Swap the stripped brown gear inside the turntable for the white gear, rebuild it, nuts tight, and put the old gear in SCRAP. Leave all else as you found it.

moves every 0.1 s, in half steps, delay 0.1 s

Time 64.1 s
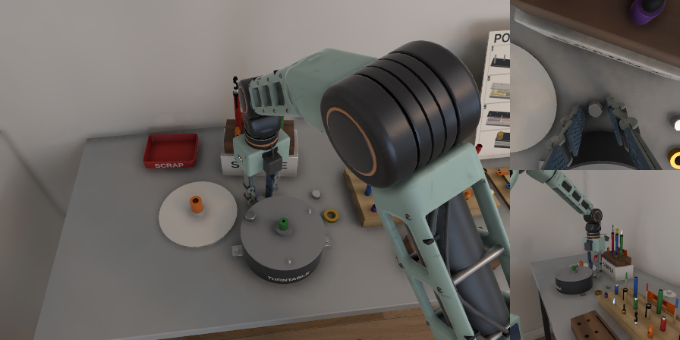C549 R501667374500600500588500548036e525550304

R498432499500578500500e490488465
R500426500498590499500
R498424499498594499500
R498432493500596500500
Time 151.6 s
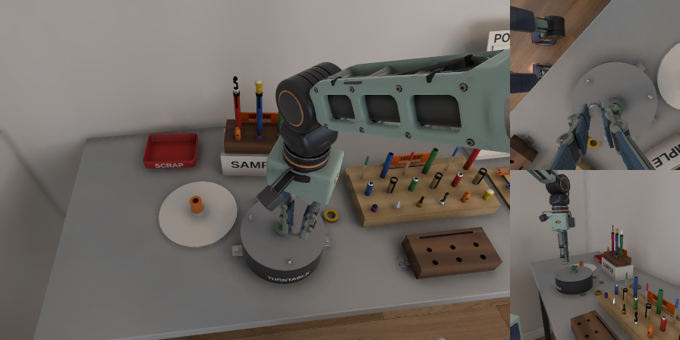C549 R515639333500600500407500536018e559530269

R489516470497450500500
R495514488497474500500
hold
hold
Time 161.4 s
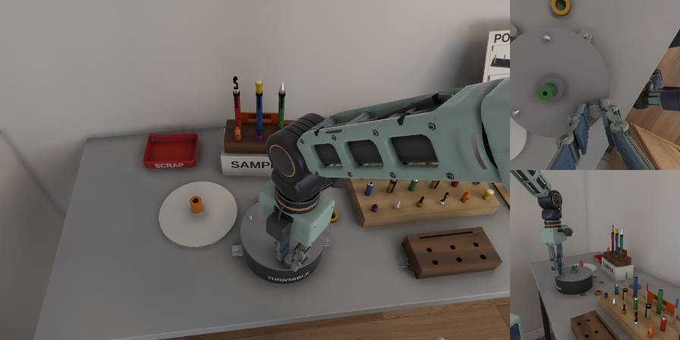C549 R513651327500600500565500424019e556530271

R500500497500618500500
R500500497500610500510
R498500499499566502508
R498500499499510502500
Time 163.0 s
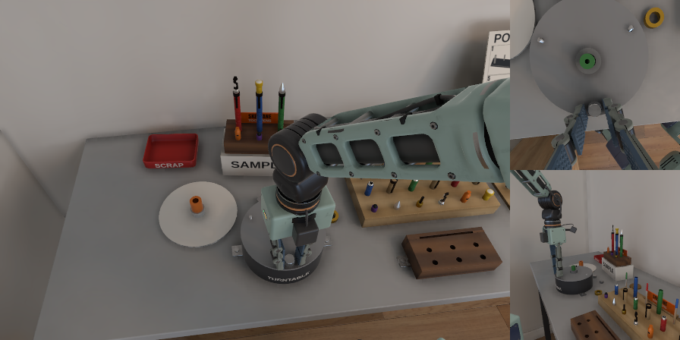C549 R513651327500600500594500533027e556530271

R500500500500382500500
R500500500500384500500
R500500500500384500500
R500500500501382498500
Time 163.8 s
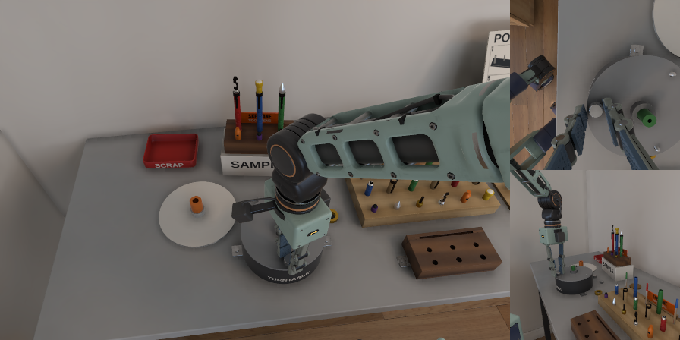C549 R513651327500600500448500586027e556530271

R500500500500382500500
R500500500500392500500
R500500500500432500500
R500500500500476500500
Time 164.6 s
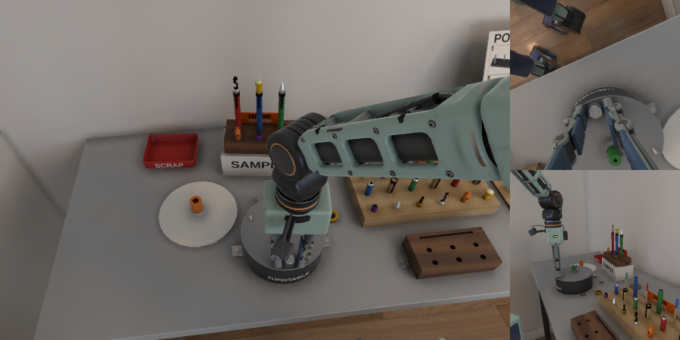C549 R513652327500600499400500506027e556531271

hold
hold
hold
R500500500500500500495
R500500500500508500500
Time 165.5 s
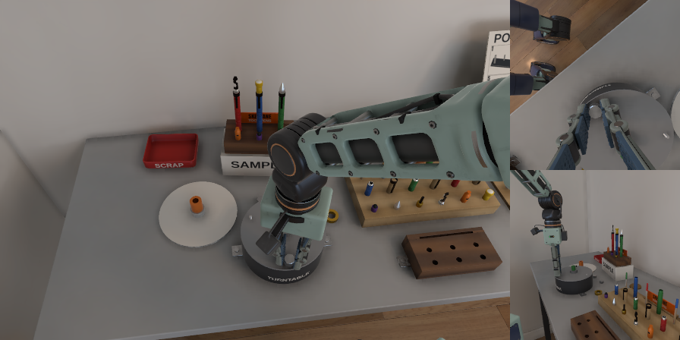C549 R512652327500600500409500541019e556530271

R502500501500618500500
R503500500500620500500
R503500500500618500500
R503500500499620502500
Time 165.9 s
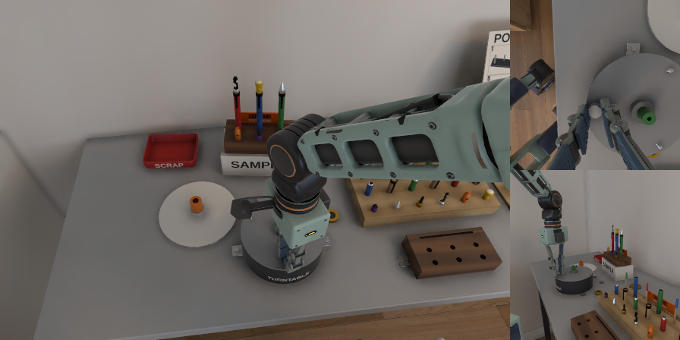C549 R512652327500600500485500599019e556530271

R503500500499620502500
R503500497498620499500
R503500497498616499500
R503500497497618500500
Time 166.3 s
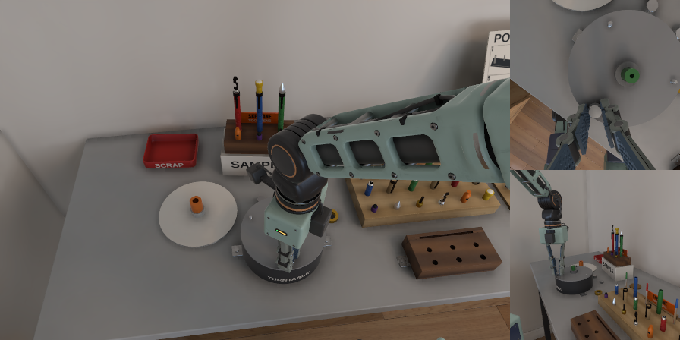C549 R512652328500600501560500580019e556530271

R503500497499620502500
R503500497499618502500
R501500496499618502500
R500500497497616500500
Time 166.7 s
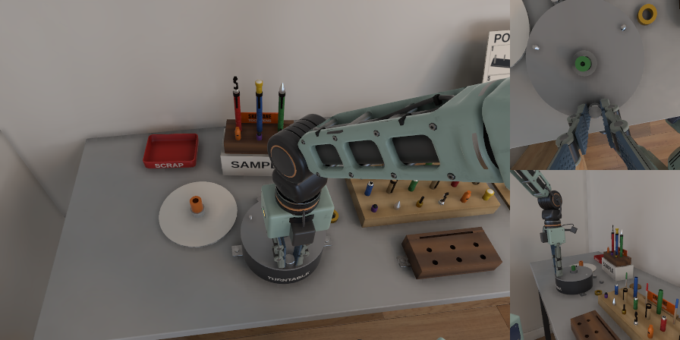C549 R513652328500600501600500503019e556530271

R500500497497618500500
R500500497499618502500
R500500497500618500500
R500500497500618500500
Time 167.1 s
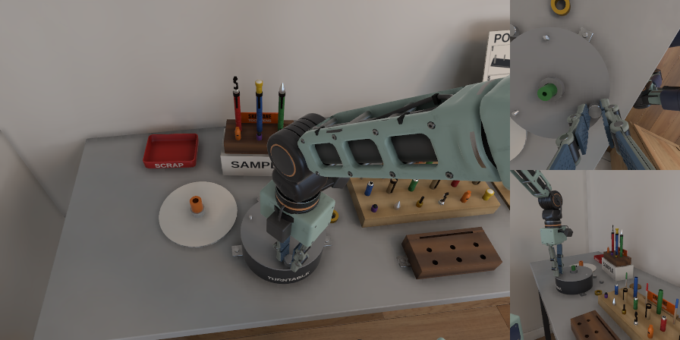C549 R513652328500600500565500424019e556530271

R500500497499620502500
R498500499499610502510
R498500499500566500508
R500500500500508500500
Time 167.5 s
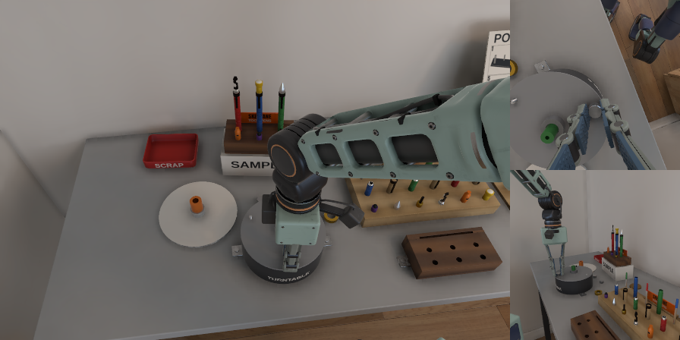C549 R513652327500600500484500401021e556531271

R500500500500450500500
R500500500500408500500
R500500500500388500500
R500500500500386500500
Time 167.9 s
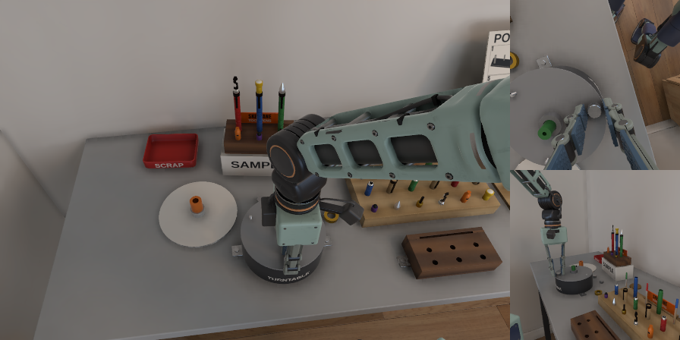C549 R513652327500600500512500401027e556531271

R500500500500386500500
R500500500500386500500
R500500500500386500500
R500500500501388498500
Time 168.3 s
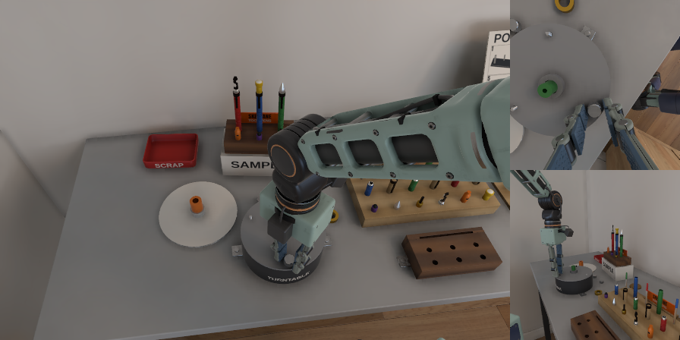C549 R513652327500600500589500454027e556530271

R500500500501388498500
R500500500500388500500
R500500500500388500500
R500500500500386500500
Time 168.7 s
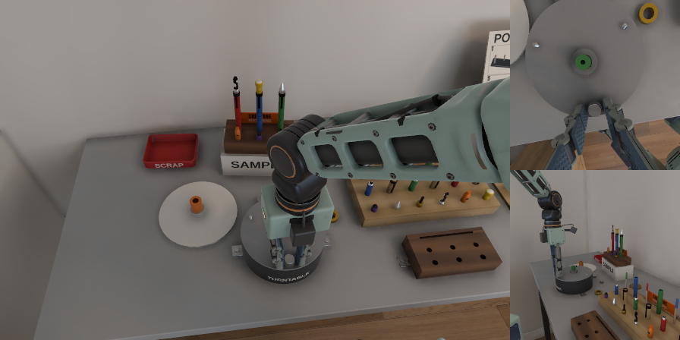C549 R513652327500600500593500536027e556530271

R500500500500386500500
R500500500500388500500
R500500500501386498500
R500500500501384498500
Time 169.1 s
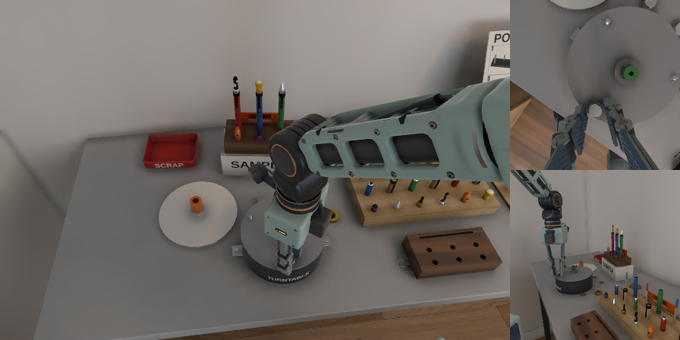C549 R513652327500600500544500590027e556530271

R500500500500386500500
R500500500500388500500
R500500500500386500500
R500500500500388500500
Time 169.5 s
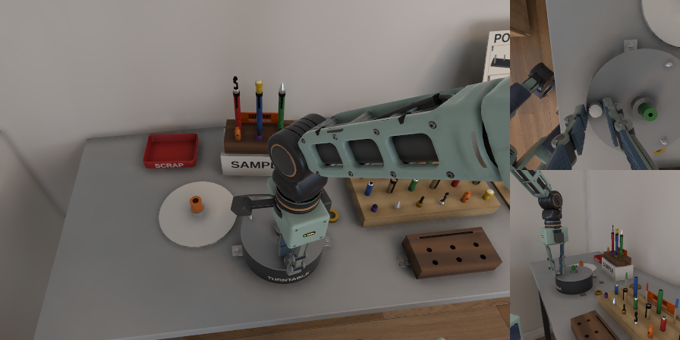C549 R513652327500600500451500587027e556531271

R500500500500386500500
R500500500501386498500
R500500500503388500500
R500500500500394500473
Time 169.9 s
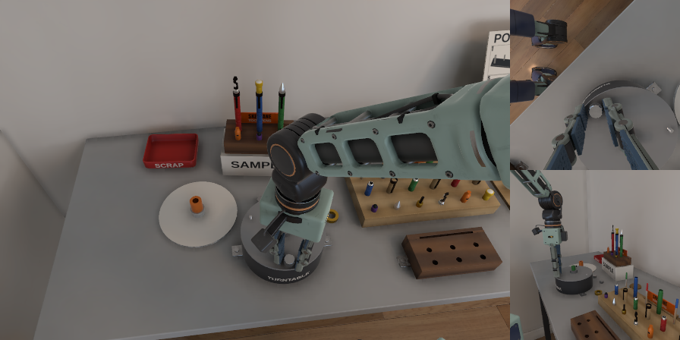C549 R513652327500600500405500530027e556531271

R500500500500432500500
hold
hold
R500500500500500500500
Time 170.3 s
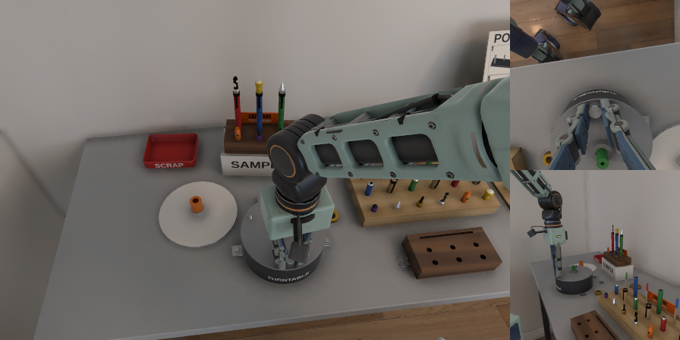C549 R513652327500600500402500480019e556531271

hold
R500500500500508500500
R500500500500548500500
R500500500500592500500
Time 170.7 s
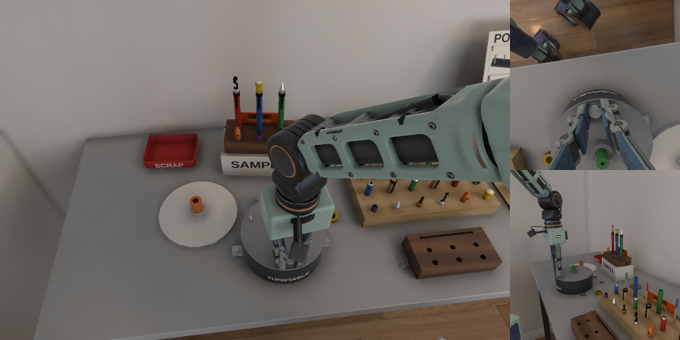C549 R513652327500600500402500482019e556531271

R500500500499612502500
R500500500499614502500
R500500500500614500500
R501500498500614500500
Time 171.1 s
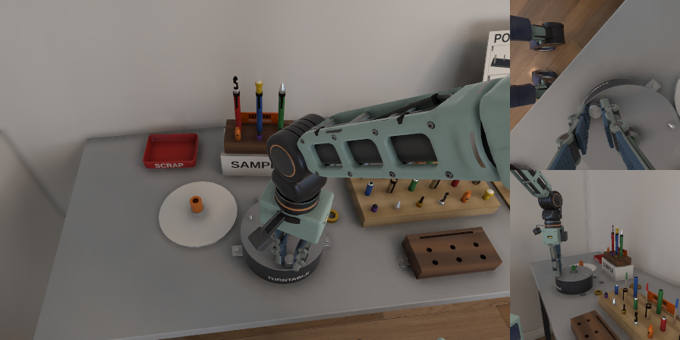C549 R512652327500600500416500555019e556531271

R503500500500612500500
R503500500500616500500
R501500498499616502500
R501500498499614502500
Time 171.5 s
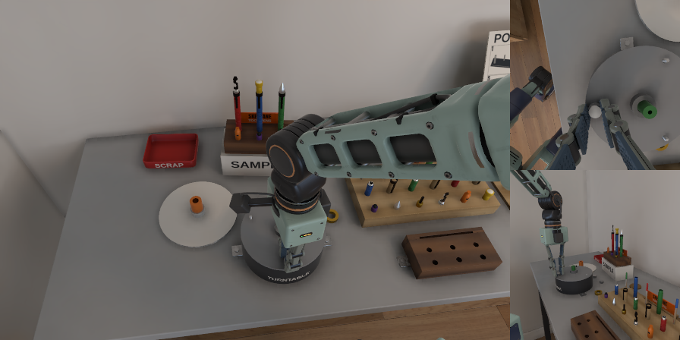C549 R512652327500600500487500599019e556531271

R501500498500614500500
R501500498500612500500
R503500497499616502500
R503500497499616502500
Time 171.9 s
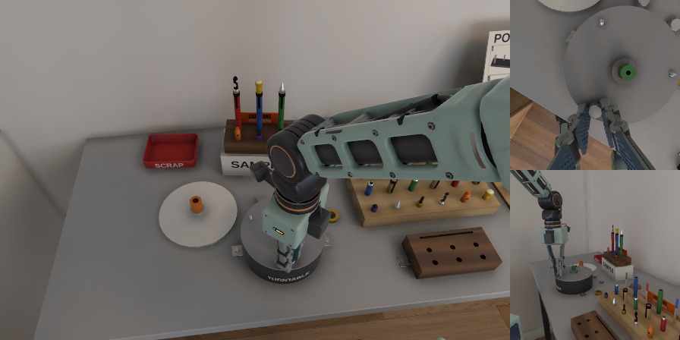C549 R512652328500600501567500574019e556531271

R503500497499616502500
R501500498497614500500
R500500497499614502500
R500500497499616502500
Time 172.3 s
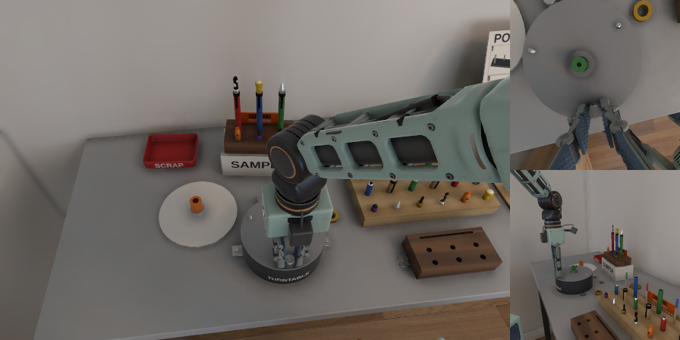C549 R513652328500600501600500498019e556531271

R500498497499614502500
R500498497499604502500
R500498497499566502500
hold
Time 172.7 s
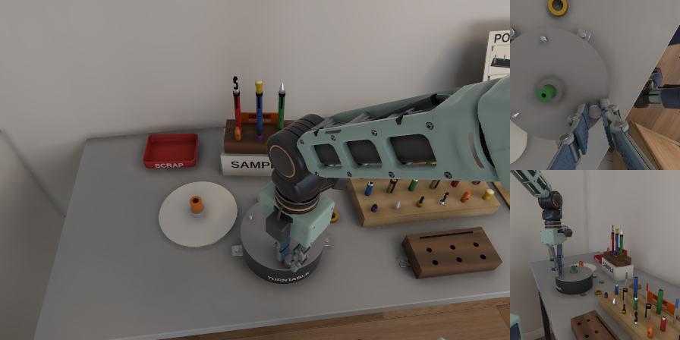C549 R513652328500600500565500424019e556531271

R500498497500504500500
hold
hold
R500498497500546500500
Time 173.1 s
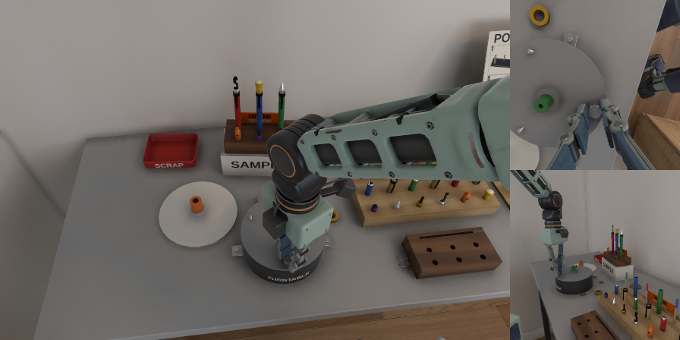C549 R513652328500600500556500417019e556531271

R500498497500594500500
R500498497500612500500
R500498497499610502500
R501500498499588502500
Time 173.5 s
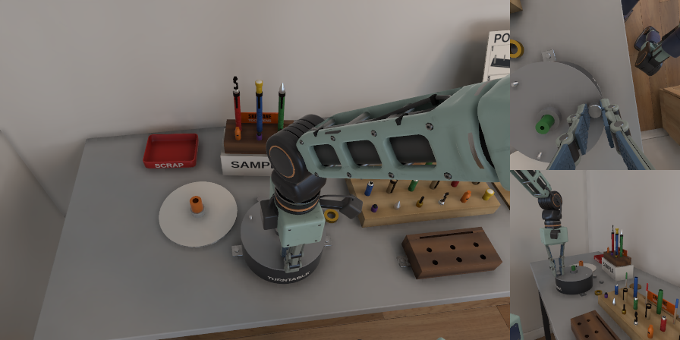C549 R513652327500600500493500400019e556531271

R501500498500560500500
R498500499500538500500
R498500499500524500500
R500500500500512500500
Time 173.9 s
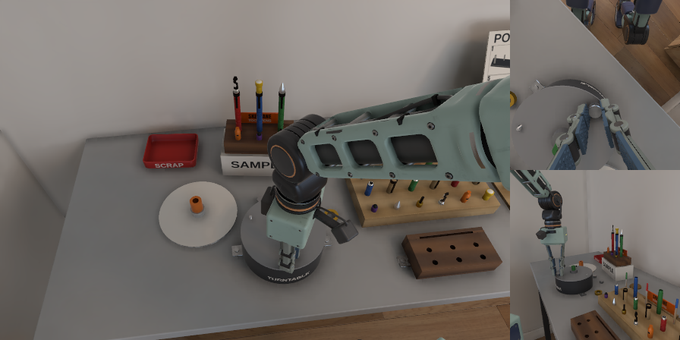C549 R513652327500600500456500410019e556531271

R501500498500506500500
hold
hold
R501500498500502500517
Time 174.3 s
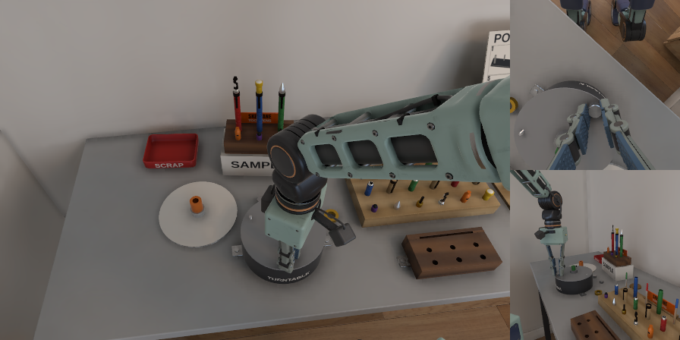C549 R513652327500600500452500412019e556531271

hold
R500498500
hold
hold
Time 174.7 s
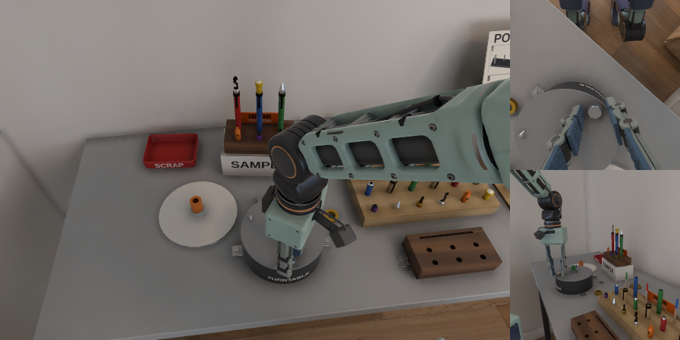C549 R513652327500600500451500413036e556530271

hold
R500478500500482500500
R497456503500460500500
R496442517500438500500
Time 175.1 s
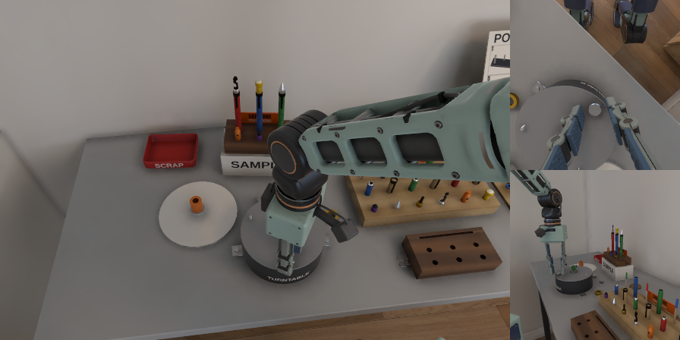C549 R513648327500600500460500408036e557530270

R491444536498422499500
R485462558500410500500
R481488573500406500500
R480500583501404498500e445512550
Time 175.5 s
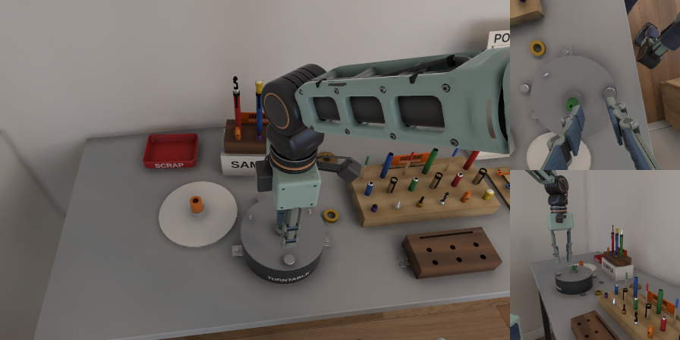C549 R510639336500600500518500402036e557530270

R478502586501404498500
R479502581500404500500
R480506583502404501500
R480512580502404501500
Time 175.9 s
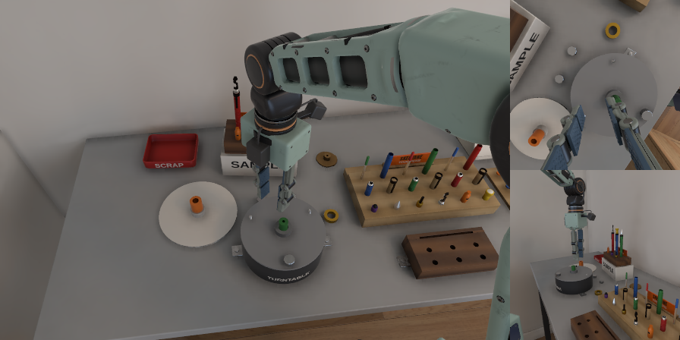C549 R506639355500600499579499439036e545534283

R480518577502404501500
R482530571502402501500
R485540558502402501500
R492558532503404500500
